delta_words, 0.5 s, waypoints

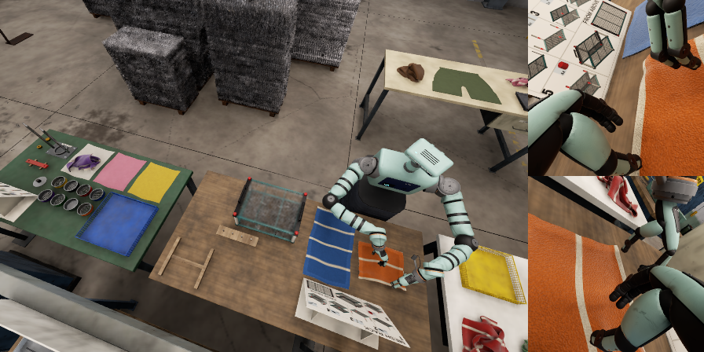R 670 1257 249, 0 100 -1, 49 0 -87, 40, tips 13 13 104, 17 66 105, 3 66 105. L 742 1258 130, 1 100 0, 89 -1 45, 40, tips 13 -13 105, 17 -65 106, 4 -66 105. Base. Camera 2125, 2 85 53, 100 -2 0

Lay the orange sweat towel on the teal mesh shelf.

R right 56 up 1 away 50 ccw 33 open 1t500500500i500501500m500500500 L left 38 up 1 away 19 cw 32 close 1t500501500i500500500m500500500 B500500500
